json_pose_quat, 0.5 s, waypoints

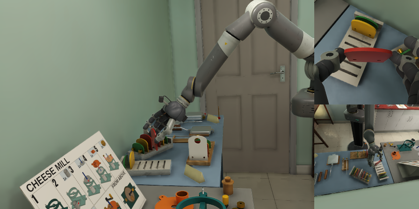R 665 452 991, 51 50 -70, 74 -67 7, 78, tips 0 -49 176, 30 73 178, 0 52 178, -30 73 178. Base. Camera -89 1503 1395, 56 -80 -20, -83 -56 -8
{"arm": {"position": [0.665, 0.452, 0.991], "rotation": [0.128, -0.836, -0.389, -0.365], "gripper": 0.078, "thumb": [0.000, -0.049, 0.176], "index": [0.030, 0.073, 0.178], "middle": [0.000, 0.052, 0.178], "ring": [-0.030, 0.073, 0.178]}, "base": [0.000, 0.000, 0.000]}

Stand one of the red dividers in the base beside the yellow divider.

{"arm": {"position": [0.701, 0.519, 0.956], "rotation": [0.054, -0.884, -0.251, -0.390], "gripper": 0.063, "thumb": [0.000, -0.044, 0.176], "middle": [0.000, 0.046, 0.178]}}
